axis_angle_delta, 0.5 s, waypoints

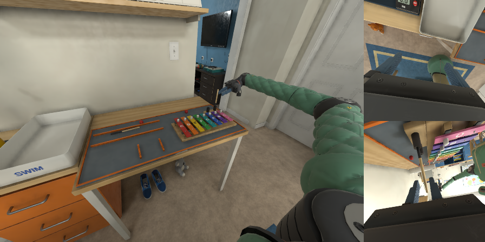R 770 -616 914, 0 94 -35, -100 0 0, 26. L 590 483 1072, 0 0 -100, 0 -100 0, 110. Base. Head -24 34. Camera 140 -37 1226, 76 -33 -56, -40 -92 0

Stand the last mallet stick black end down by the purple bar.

right position: 0.5 8.5 7.0; rotation: -0.99 -0.06 0.08 5.9; gripper: 1.6
left position: 0.0 0.1 0.0
base: 0.0 0.0 0.0
